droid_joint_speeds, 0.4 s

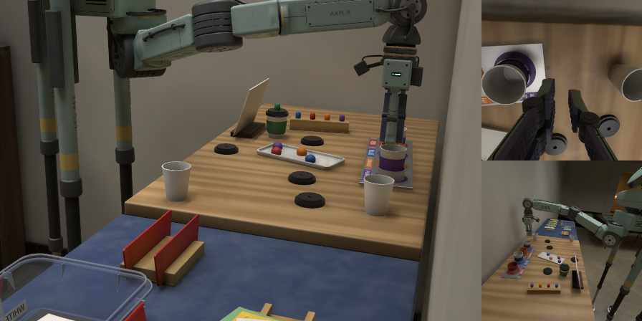R joints 44 106 -91 64 99 -98 20, 846 -148 121, 0 -11 -99, 0 -99 11, 15. Torso joints 599. Base. Camera 917 -1405 445, -28 91 -30, 95 30 3

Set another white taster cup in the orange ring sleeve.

[0.16, -0.04, -0.05, -0.26, -0.05, 0.04, -0.43, 0.88, -0.006, 0.000, 0.000, 0.000]
